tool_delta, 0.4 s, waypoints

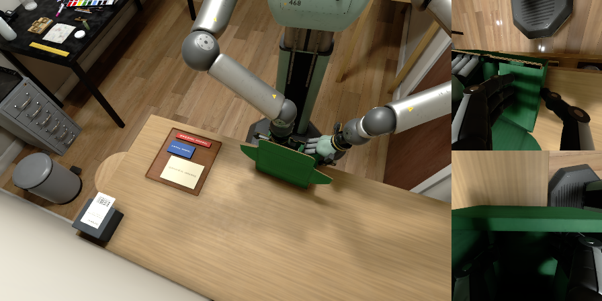R 112 934 465, 0 100 1, 35 -1 94, 77, tips 0 -49 145, 23 47 146, 0 46 146, -23 45 146. L 237 874 426, -31 94 13, 85 34 -41, 44, tips 0 32 145, 23 -29 146, 0 -30 147, -23 -30 147. Base. Camera 1774, -8 88 47, 100 9 0

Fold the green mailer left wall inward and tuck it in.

R503502511501501499499t500500500i500500501m500500501r500502501 L500500505494500500482t500494499i500501499m500503499r500504499 B500500500
